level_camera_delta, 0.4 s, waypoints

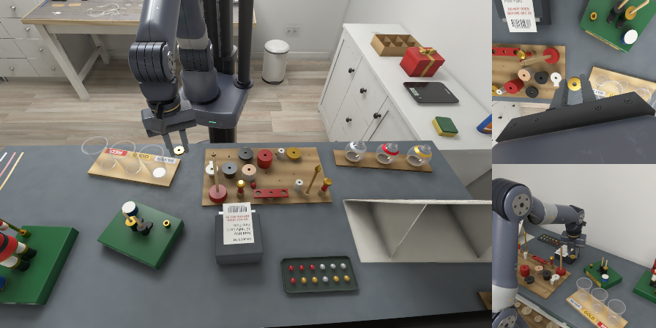R -159 471 404, 5 99 -11, -93 1 -37, 25. Base. Camera 667, 3 79 61, 100 -3 0

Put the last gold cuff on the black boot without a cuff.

R422526358499467501475 B500500500
